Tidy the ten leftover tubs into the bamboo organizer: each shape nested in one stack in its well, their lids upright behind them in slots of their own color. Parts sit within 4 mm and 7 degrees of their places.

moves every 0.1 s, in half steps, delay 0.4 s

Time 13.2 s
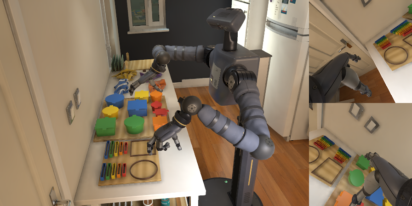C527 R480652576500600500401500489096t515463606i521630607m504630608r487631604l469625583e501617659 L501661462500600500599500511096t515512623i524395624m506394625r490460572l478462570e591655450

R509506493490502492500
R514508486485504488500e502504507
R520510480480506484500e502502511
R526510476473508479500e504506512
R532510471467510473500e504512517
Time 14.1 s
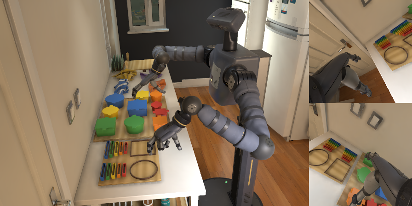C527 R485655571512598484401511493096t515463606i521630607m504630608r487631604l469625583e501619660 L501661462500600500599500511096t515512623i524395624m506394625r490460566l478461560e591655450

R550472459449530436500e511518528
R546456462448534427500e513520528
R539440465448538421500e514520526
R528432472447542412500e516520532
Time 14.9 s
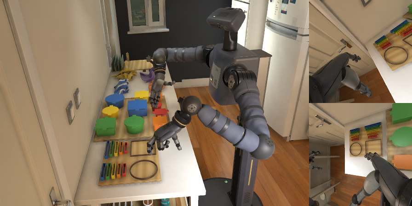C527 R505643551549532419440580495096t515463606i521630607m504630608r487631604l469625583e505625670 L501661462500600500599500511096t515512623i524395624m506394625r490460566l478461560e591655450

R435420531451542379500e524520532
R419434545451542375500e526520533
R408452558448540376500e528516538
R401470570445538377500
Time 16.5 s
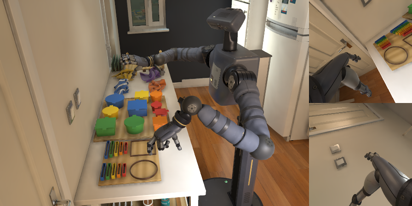C527 R451628602415551485467428440096t515463606i521630607m504630608r487631604l469625583e528633699 L501661462500600500599500511096t515512623i524395624m506394625r490460566l478461560e591655450

R551566581480554452500e522490515
R556558572484550456500e523490517
R559550565489546462500e519490511
R559542558493544467500
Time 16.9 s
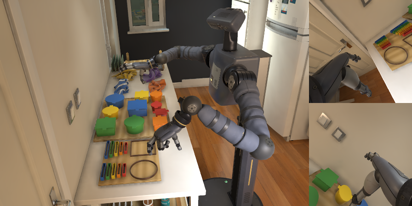C527 R456648624446584495417446484096t515463606i521630607m504630608r487631604l469625583e535632705 L501661462500600500599500511096t515512623i524395624m506394625r490460566l478461560e591655450

R556534551496538471500
R550526542498532476500
R544520536499528478500
R536514528500522483500
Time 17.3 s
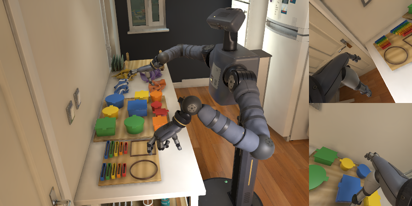C527 R469662641475597498406477525096t515463606i521630607m504630608r487631604l469625583e541630708 L501661462500600500599500511096t515512623i524395624m506394625r490460566l478461560e591655450

R528510521502516488500
R520506516501512492500
R510502508
R503500503501502498500
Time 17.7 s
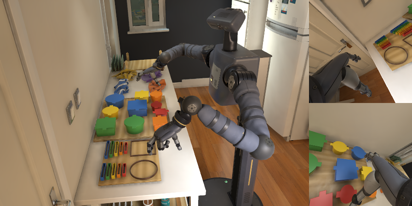C527 R481668651493600499413495549096t515463606i521630607m504630608r487631604l469625583e544629710 L501661462500600500599500511096t515512623i524395624m506394625r490460566l478461560e591655450

hold
hold
R503524499t500504504i500495504m500495504r500494505l502496505 L497512514500510500500
R509550499t500512510i500488510m500488510r500487510l503490511 L494522528500520500500
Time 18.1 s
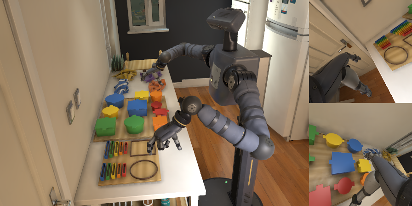C527 R486670654500600499418500557096t515463606i521630607m504630608r487631604l469625583e546628711 L501661462500600500599500511096t515512623i524395624m506394625r490460566l478461560e591655450

R513572500t500512509i500488510m500488510r500487510l502490511 L490532539500530500500
R515584501t500510507i500488509m500488509r500488509l501489510 L488536545500534500500
R515588501t500506504i500486509m500487508r500488508l500488509 L486540548500536500500
R513580500t500504502i500486507m500487506r500488506l500489508 L486540548500538500500
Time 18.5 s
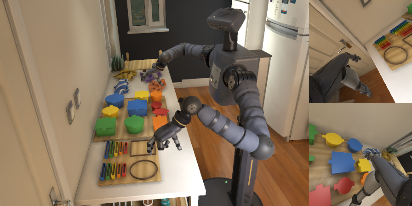C527 R486671654500600500418500557096t515464607i521629608m504629609r487630605l469625584e546629711 L500662463500600500600500508096t515512623i524395624m506394625r490460566l478461560e591656450

R511562500t500504502i500486505m500487504r500487504l501490507 L486540548502538501500
R508542501t500505502i500495502m500490501r500490501l501493505e501506498 L486540548502536501500
R504522501t500507504i500498501m500496501r500495500l500497502 L488540549500536500500
Rt500508504i500497500m500497500r500497500l500498501 L488540549500538500500
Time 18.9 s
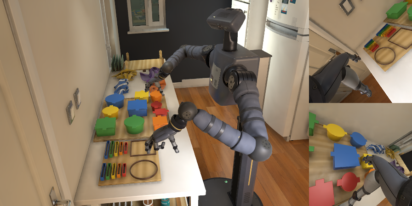C527 R489689654500600500418500557096t515477617i521614620m504614621r487614618l472611598e548633711 L498670473500600500599500484096t515512623i524395624m506394625r490460566l478461560e590659452

Rt500510504 L486542548502538501500
Rt500504501i500497501m500497500 L486540548501536503500
Rt500517504i500490502m500494501 L486540548499536502500
Rt500503501i501500500m500500501 L488540549500536500500
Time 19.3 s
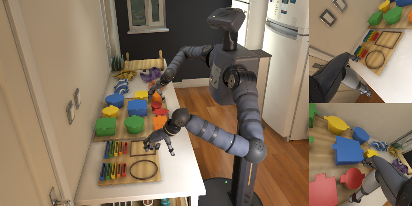C527 R491699654500600500418500557096t515483620i521603625m504601625r487600621l472600605e548636711 L495679483500600500590499457096t515512623i524395624m506394625r490460566l478461560e586662454

Rt500502500i500502499m500501500 L488540549500538500500
L487540546500538500500
L486540548500536500500
L486540548502536501500
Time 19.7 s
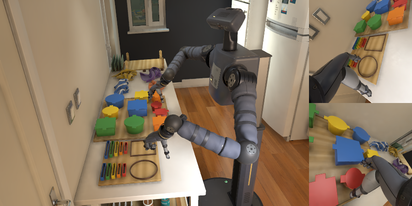C527 R491699654500600500418500557090t515493624i521597626m504598625r488599621l472599605e548636711 L492688494500600500574500433096t515512623i524395624m506394625r490460566l478461560e580667458

L486540548502536501500
L489540547500536500500
L489538547500536500500
L488534545500534500500
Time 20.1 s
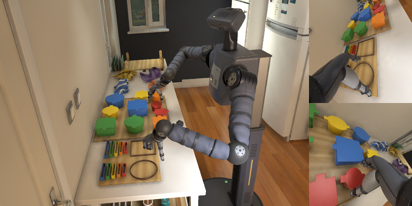C527 R491699654500600500418500557089t515495624i521599625m504598625r488599621l472599605e548636711 L489697505500600500552500415096t515512623i524395624m506394625r490460566l478461560e572671464

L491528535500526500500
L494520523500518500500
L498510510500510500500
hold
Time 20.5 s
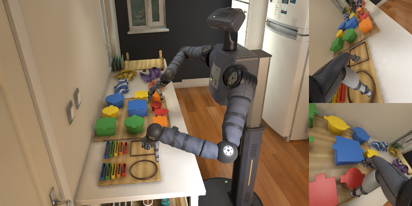C527 R491699654500600500418500557089t515495624i521599625m504599625r488599621l472599605e548636711 L486706515500600500527500404096t515512623i524395624m506394625r490460566l478461560e563674470

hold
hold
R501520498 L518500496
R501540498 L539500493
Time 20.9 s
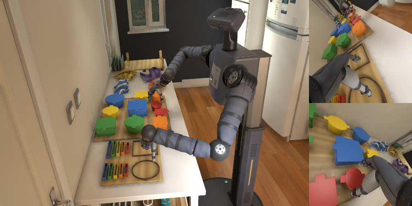C527 R491699654500600500418500557089t515495624i521599625m504599625r488599621l472599605e548636711 L485710521500600500512500401096t515512623i524395624m506394625r490460566l478461560e558675475

R503546499 L554500492500502500500
R503540499 L559498490
R502524501 L550500493500502500500
L534500495500502500500
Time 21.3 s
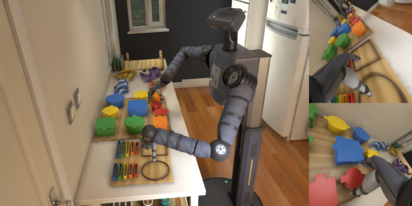C527 R491700654500600500418500557089t515495624i521599625m504599625r488599621l472599605e548636711 L486710520500600500512500401096t515512623i524395624m506394625r490460566l478461560e559675474

L518500498
hold
hold
Rt500505500i500496500m500496500r500495500l500499500
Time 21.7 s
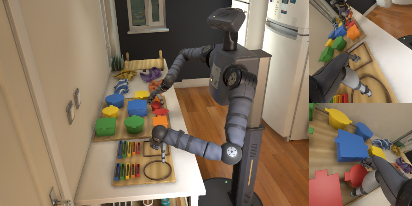C527 R491709654500600500418500557089t515495624i521599625m504599625r488599621l472599605e548640710 L498710519500600500511500401096t515512623i524395624m506394625r490460566l478461560e569675469

Rt500513500i500488500m500488500r500488500l500493503
Rt500513500i500488500m500488500r500488500l500498501
Rt500507500i500494500m500494500r500495500
Rt500518501i500495501m500498500r500499500l500495502
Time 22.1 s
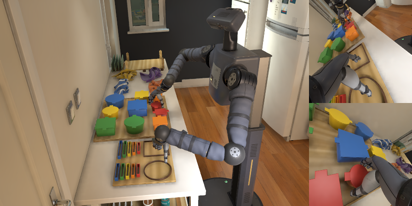C527 R491709654500600500418500557089t515495624i521599625m504599625r488599621l472599605e548640710 L500710518500600500510500401096t515512623i524395624m506394625r490460566l478461560e571675468

Rt502537497i500486501m500494500
Rt503550490i499476499m500488498
Rt503545490i499473498m500485498
Rt503545490i499470498m501481498r500493500l500498501
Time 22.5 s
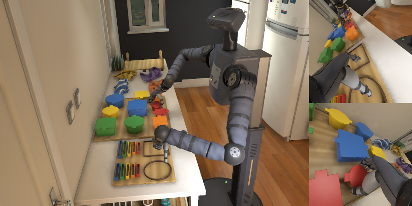C527 R491709654500600500418500557074t515501624i521590625m504591626r488588621l472596606e548640710 L500710518500600500510500401096t515512623i524395624m506394625r490460566l478461560e571675468

hold
Rr501493500
Rt502545489r501494500
hold
hold
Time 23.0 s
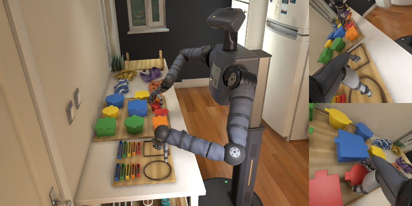C527 R491709654500600500418500557071t516507625i521593626m504594625r487587621l472590609e548640710 L500710518500600500510500401096t515512623i524395624m506394625r490460566l478461560e571675468

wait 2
R516502519500492500500i499472498m501483498r500496500 L511510498e512508502
R531502542500482500500 L520520497
R542504554500480500500 L517526500
R543504552500480500500t501543491i499473498m500484498r501496500 L506528500
R536504535501486498500t500541491i499474498 L499530502
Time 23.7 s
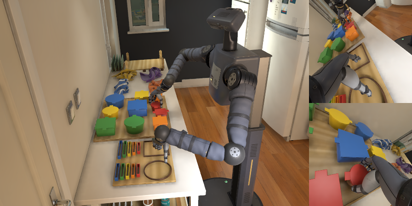C527 R491709654500600500417500556071t516506625i521592626m504593625r487586622l472589609e548640710 L500710518500600500510500401096t515512623i524395624m506394625r490460566l478461560e571675468

R527504519501492498500t500540492i499475498m500485498 L497526501
R514504507499498491500t500541492 L498516499
R507502503500500483500i498475499 L503504499500498500500
R502502501501500479500t499537493i498476499m501485499 L515504495
